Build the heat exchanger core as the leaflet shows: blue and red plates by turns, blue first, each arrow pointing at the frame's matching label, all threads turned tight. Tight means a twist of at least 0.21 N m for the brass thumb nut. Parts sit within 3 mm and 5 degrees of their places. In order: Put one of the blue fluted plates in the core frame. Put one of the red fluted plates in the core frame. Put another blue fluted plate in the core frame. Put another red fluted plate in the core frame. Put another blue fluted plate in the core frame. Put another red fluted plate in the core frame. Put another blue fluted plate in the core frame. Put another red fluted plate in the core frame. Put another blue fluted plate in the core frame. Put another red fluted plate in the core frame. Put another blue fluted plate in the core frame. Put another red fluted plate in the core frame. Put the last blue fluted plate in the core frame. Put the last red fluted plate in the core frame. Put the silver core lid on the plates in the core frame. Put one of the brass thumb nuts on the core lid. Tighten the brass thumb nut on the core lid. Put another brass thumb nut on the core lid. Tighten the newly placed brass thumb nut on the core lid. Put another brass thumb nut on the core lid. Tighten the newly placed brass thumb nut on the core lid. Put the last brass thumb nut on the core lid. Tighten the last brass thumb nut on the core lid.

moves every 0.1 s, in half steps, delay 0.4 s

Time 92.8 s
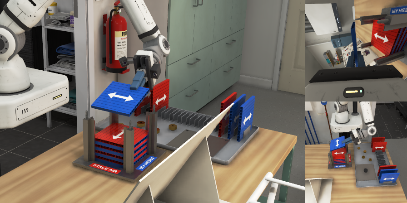C520 R490614569473532409515595529008e453518623

R498562500
R498548498502500500500
R498532498502500500515
R498516500
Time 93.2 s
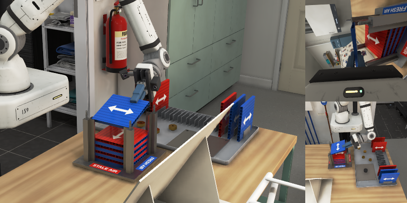C520 R490625569473531409516595527008e460526622

hold
hold
R498498500
hold
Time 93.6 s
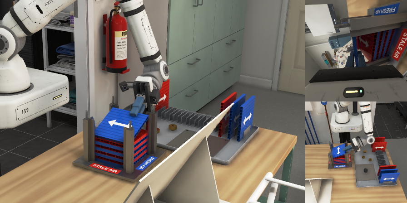C520 R490633568473532409516595528023e464531622

hold
R500500500
hold
R500502500
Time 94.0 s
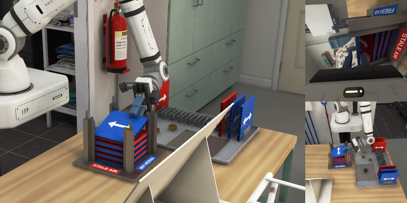C520 R490632568473532409516595528023e464531622

R500512502
R503522505
R509520518
R517510533
R523498546499502494500
R528488555496506487500
R535476574494514475500
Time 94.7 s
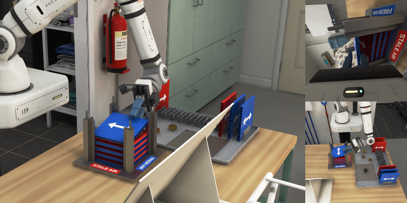C520 R490635569473532409516595528023e466533623

R539470595494522465500
R541464608492526458500
R541464612491526456500
R541466614491526456500
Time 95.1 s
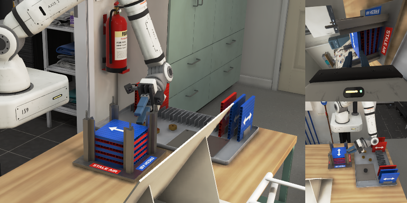C520 R495635579472532410523594526023e467534630

R536468617493526456500
R532470618492526458500
R525472620492524460500
R521476623492524462500
